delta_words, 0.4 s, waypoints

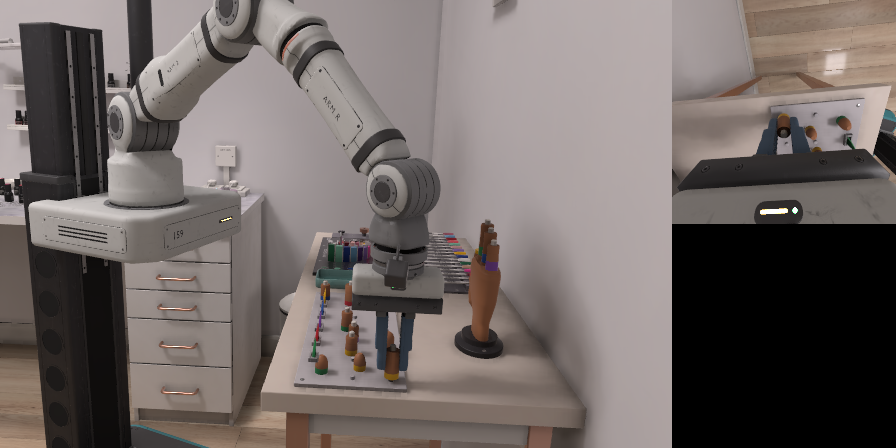R 83 331 679, 0 100 1, -100 0 5, 17. Base. Camera 361, 1 22 98, 100 -3 0

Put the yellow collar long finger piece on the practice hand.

R right 54 up 115 away 107 tipaway 0 close 16 B500500500
